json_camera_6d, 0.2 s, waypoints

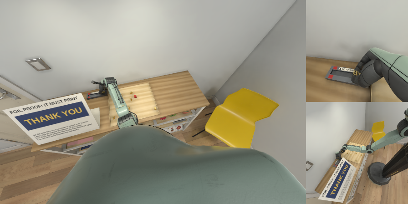R -472 -96 935, -56 61 56, -18 -75 64, 6, tips 20 39 149, 21 74 150, 9 54 78, -13 51 69. Base. Camera 791, 0 -52 -85
{"arm": {"position": [-0.472, -0.096, 0.935], "rotation": [-0.806, -0.261, -0.531, -0.180, -0.747, 0.640], "gripper": 0.006, "thumb": [0.020, 0.039, 0.149], "index": [0.021, 0.074, 0.150], "middle": [0.009, 0.054, 0.078], "ring": [-0.013, 0.051, 0.069]}, "base": [0.000, 0.000, 0.000]}

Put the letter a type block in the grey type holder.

{"arm": {"position": [-0.472, -0.096, 0.937], "rotation": [-0.807, -0.260, -0.531, -0.179, -0.748, 0.639], "gripper": 0.000, "thumb": [0.020, 0.045, 0.147], "index": [0.022, 0.068, 0.149], "middle": [0.009, 0.054, 0.078], "ring": [-0.013, 0.051, 0.069]}, "base": [0.000, 0.000, 0.000]}
